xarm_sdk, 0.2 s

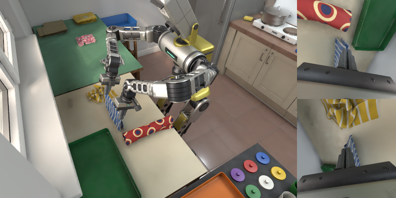R 472 -122 120, 37 1 -93, -93 -1 -37, 3. L 469 95 120, 37 1 -93, 93 2 37, 3. Base. Camera 645 728 919, -33 -61 -72, -88 47 0
right.set_servo_cartesian([472.1, -122.3, 120.0, -158.5, 0.3, -89.2])
right.set_gripper_position(21)
left.set_servo_cartesian([468.7, 95.0, 120.1, 158.6, 0.0, 91.0])
left.set_gripper_position(20)
base.move(0.0, 0.0, 0.0)

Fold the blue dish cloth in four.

right.set_servo_cartesian([449.2, -122.7, 115.1, -155.9, 0.2, -89.1])
right.set_gripper_position(42)
left.set_servo_cartesian([445.7, 94.6, 114.9, 156.1, -0.4, 91.0])
left.set_gripper_position(40)
base.move(0.1, 0.1, 0.0)
